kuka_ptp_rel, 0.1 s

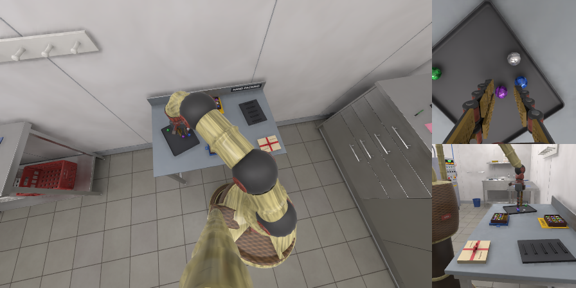R joints -55 43 33 67 0 38 46, 415 547 57, -1 -1 -100, 15 -99 1, 34. Torso joints 414. Base. Camera 32 214 998, 35 8 -93, 24 -97 0

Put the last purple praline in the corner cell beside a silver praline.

PTP_REL {A1 -0.38, A2 -0.30, A3 0.20, A4 0.36, A5 0.00, A6 -0.26, A7 0.38}
